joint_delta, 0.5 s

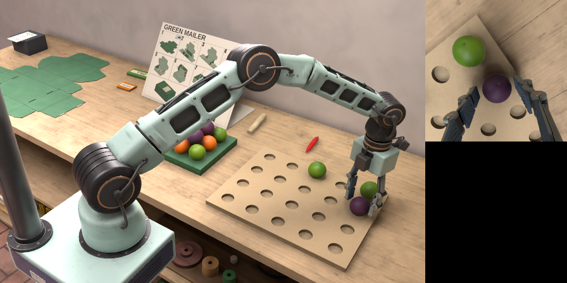R joints 24 59 -23 62 22 63 -26, 551 -376 56, 0 1 -100, -37 -93 -1, 66. Torso joints 355. Base. Camera -401 -537 842, 69 46 -56, 56 -83 0

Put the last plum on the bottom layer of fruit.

R501505501498500498499481 B500500500
